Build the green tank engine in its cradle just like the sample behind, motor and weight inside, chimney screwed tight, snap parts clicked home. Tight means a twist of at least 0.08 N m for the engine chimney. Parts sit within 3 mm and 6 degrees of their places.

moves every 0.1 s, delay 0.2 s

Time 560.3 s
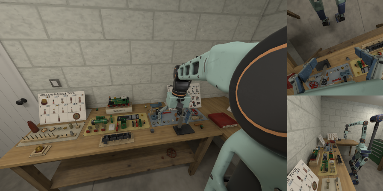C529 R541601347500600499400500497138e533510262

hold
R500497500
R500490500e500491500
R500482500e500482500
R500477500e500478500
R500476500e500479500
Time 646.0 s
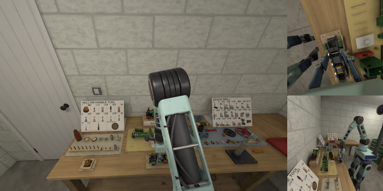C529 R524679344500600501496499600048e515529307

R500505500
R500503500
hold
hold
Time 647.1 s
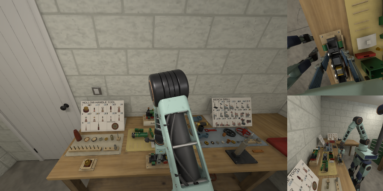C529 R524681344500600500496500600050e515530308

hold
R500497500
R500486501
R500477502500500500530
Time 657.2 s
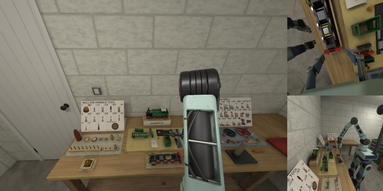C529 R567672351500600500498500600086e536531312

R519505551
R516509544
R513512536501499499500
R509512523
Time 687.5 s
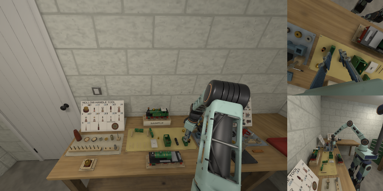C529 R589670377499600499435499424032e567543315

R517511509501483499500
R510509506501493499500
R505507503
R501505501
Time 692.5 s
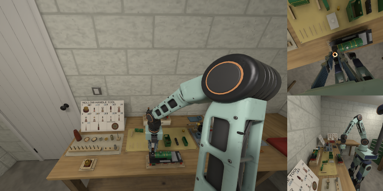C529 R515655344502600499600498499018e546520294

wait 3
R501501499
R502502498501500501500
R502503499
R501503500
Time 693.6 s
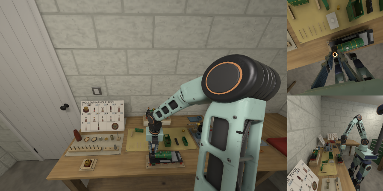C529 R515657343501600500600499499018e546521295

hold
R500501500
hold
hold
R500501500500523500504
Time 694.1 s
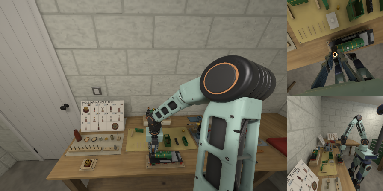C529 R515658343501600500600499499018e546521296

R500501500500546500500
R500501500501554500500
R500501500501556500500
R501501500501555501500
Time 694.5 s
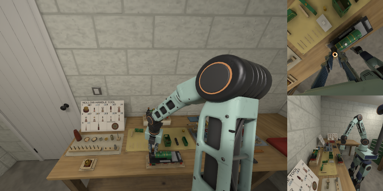C529 R515658343502600500585499447018e541520294

R501501500501555501500
R501501500501554500500
R501501500500554500500
R501501500500555501500
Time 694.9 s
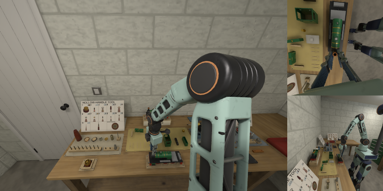C529 R515658344501600501517501401018e535519293

R501501499501556501500
R501501499501555500500
R501501499500555500500
R501501500500554501500
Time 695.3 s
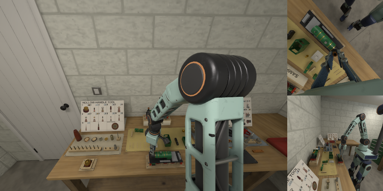C529 R515658344502600501438502422018e530518292

R501501500500555501500
R501501500500556501500
R500501499501554501500
R500501499501554501500
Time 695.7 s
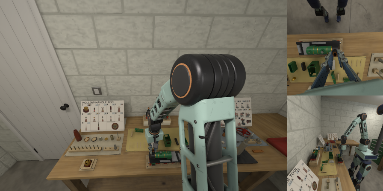C529 R515658344502600500400502494018e525518291

R500501499501554501500
R500501500500554500500
R500501500500554500500
R500501500501554501500
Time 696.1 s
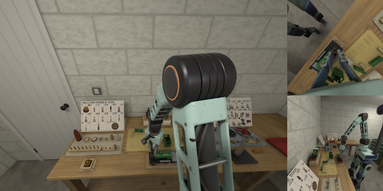C529 R515658344502600500429501570018e520518290

R500501500501555501500
R499501500501554500500
R499501500501555500500
R500501500501554500500
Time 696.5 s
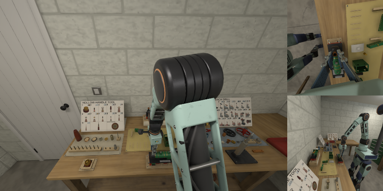C529 R515658343501600500504500600018e515519289

R500501500501555500500
R500501500501554500500
R500501500501554500500
R500501500501555500500
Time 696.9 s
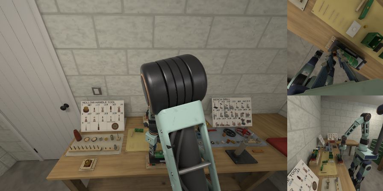C529 R515658343502600500576499565018e509520288

R500501500501552500500e477506497
R500501500501532500500
R500501500500511500500
R501501500500502500500
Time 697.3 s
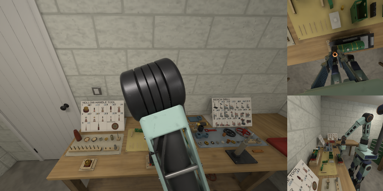C529 R515659343502600500600498502018e502522287

hold
R500500500500500500500
hold
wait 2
R500500500500500500510
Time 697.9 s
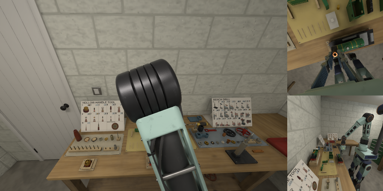C529 R515659343502600500600498499018e501522287

R500500500500500500509
hold
hold
R500500500500498500500
R500501500500481500500
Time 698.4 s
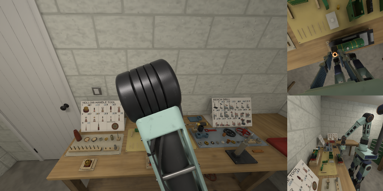C529 R515659343502600500600498499027e501522287

R501501500499459500500
R501500500499449499500
R500500500500447500500
R500500500499447500500
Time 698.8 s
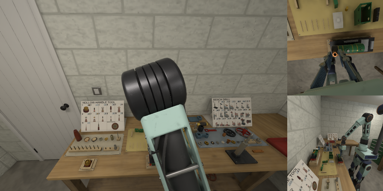C529 R515659343502600500592499540027e506521288

R500500501499446499500
R500500501499446499500
R500500500499446500500
R500499500499446500500
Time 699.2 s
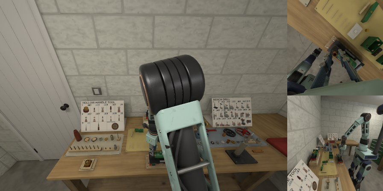C529 R515659343502600500534499594027e512520289

R500500500499445500500
R500500500499446500500
R500500500499447500500
R500500500499447500500
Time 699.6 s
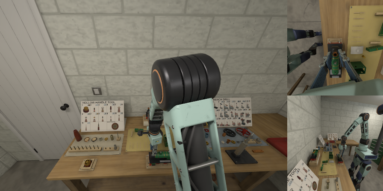C529 R515659344502600500454501589027e518519290

R500500500500447499500
R500500500500446499500
R500500500499446499500
R500500500499446500500
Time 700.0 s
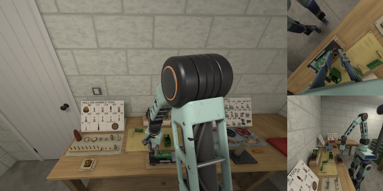C529 R515659343502600501404502527027e523518291

R500500500499446500500
R500500500499446499500
R499500500499447499500
R499500500499447499500
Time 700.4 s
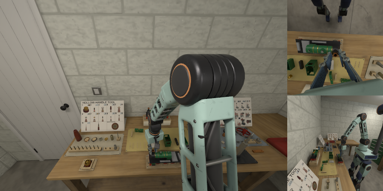C529 R515659343501600500415501447027e528519292

R500500500499446500500
R501500500499446500500
R501500500499446499500
R500501499499446499500
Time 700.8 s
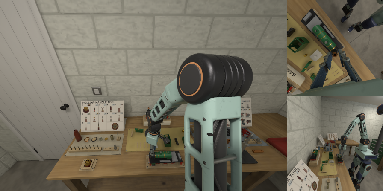C529 R515659344501600500481500402027e533519293

R500501500499447500500
R500500500499447500500
R500499500500447500500
R500500499500447500500
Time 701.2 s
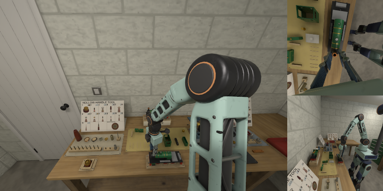C529 R515659343502600500559499420027e539520295

R500501499499447499500
R500500500499447499500
R500500501499447500500
R500500500500465500500
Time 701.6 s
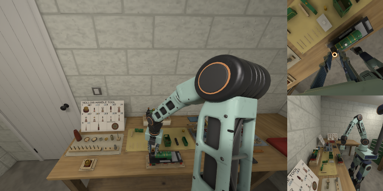C529 R515659343502600500599498489027e545521296

R500500500500487500500
R500500500500498500500
hold
R500500500500500500485
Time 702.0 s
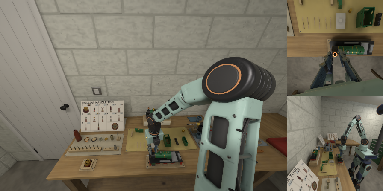C529 R515659343502600500595498530027e548522297

hold
hold
hold
R500500500500502500500
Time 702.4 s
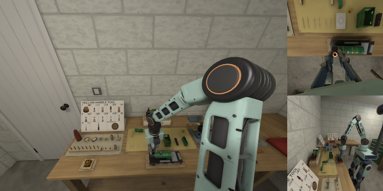C529 R515659343502600500595498530018e548522297

R500500500500519500494
R500500500500540500500
R500500500501551500500
R500500500501554500500
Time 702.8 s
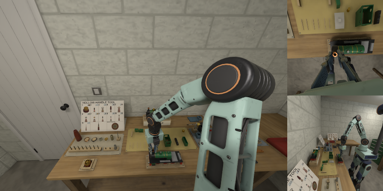C529 R515659343502600500599498510018e545522296

R500500500501554501500
R500500500501554501500
R500501500501553500500
R500501500501554500500
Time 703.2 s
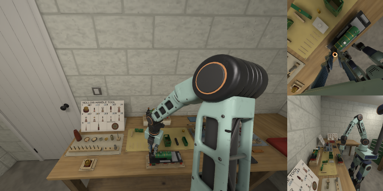C529 R515659343501600500575499434018e539520294

R501501500501554501500
R501500500500554501500
R501500500500554500500
R501501500501554500500
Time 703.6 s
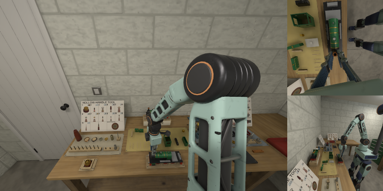C529 R515659343501600501503501400018e533519293

R501501500501554500500
R501501500501554501500
R501501500500554501500
R501501500500554500500
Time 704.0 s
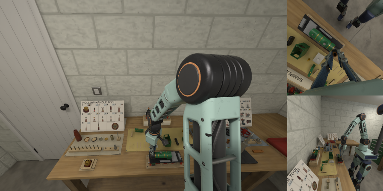C529 R515659344502600500429501430018e528519292

R500501499501554500500
R500501499501554500500
R500500500501554501500
R500500500500554501500
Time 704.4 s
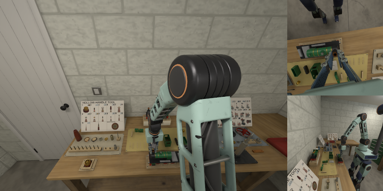C529 R515659344502600501401502514018e523519291

R500500500501553501500
R500500500501554500500
R500500500501553500500
R500500500501554501500
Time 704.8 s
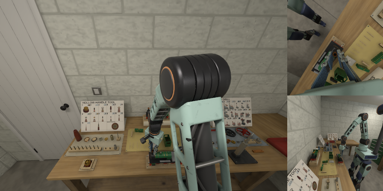C529 R515659343501600500435501576018e518519290

R500500500501555501500
R500500500501554500500
R500500500500553500500
R500500500501554500500
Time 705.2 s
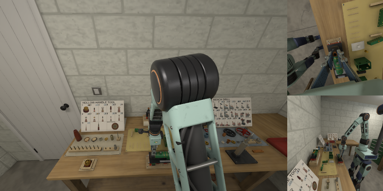C529 R515659343501600500512500599018e513519289

R500500500501553500500
R500501500501554500500
R500501500501554500500
R500500500501553500500e479506496
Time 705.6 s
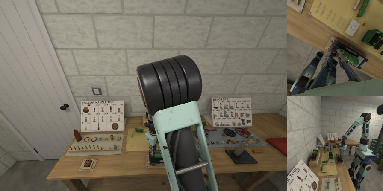C529 R515659343501600500581499559018e507521288

R500500500501535500500
hold
R501500500500502500500
R501500500
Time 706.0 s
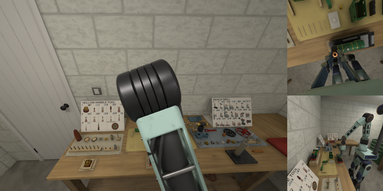C529 R515659343501600500600499501018e501523287

R501500500500500500510
hold
R500501500
hold
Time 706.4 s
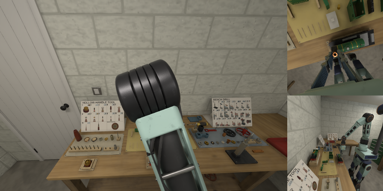C529 R515659343501600500600499500020e501522287

R499500500500498499500
R500500500500482499500
R500500500499461500500
R501500500499449500500
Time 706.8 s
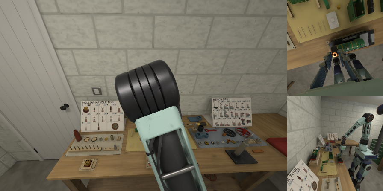C529 R515659343502600500600498505028e502522287

R500499501499446500500
R500499500499447500500
R500500500500448500500
R500500500500447499500
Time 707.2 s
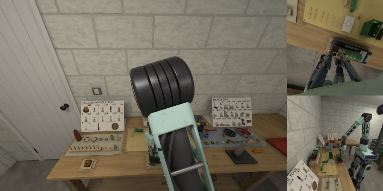C529 R515659343502600500568499573028e509520289

R500500500499446499500
R500500500499447500500
R500500500499446500500
R500500500499447499500
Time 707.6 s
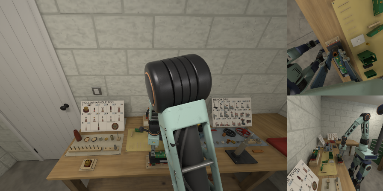C529 R515659343502600500494500600028e515519290

R499500501499447499500
R500500501499448500500
R500500500499446500500
R500500499499447500500
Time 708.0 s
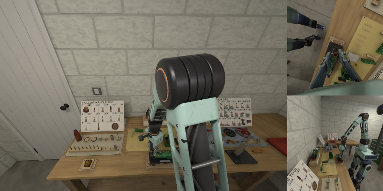C529 R515659344502600500423501564028e520519291

R499500500499446499500
R500500500499447499500
R500500500499447500500
R500500500499447500500
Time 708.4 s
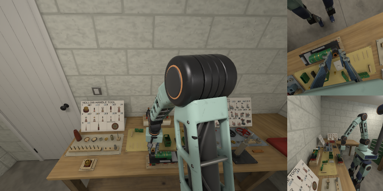C529 R515659344502600500401502488028e525519292

R500500500499447500500
R500500500499446499500
R500500500500446499500
R500500499499447500500
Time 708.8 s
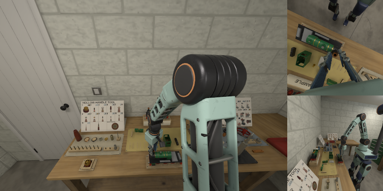C529 R515659344502600500441501420028e530519293

R500500499499447500500
R500500500499447500500
R500501500499447499500
R500500500500448499500
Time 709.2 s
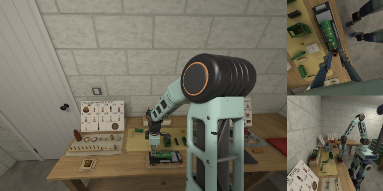C529 R515659343501600500519500402028e535519294

R500500500500446500500
R500500500499446500500
R500500500499446499500
R500500500499447499500e512503503
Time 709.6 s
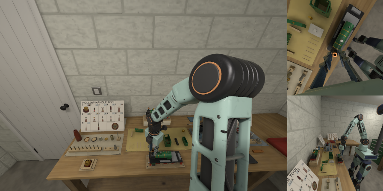C529 R515659343502600500584499446028e541521295

R500500499499449500500
R500500500499465500500
R500500500500486500500
hold
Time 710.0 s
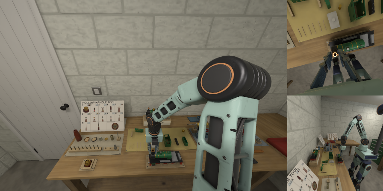C529 R515659343502600500598498520028e547522297

R500500500
R501501500500501500484
hold
R500500500
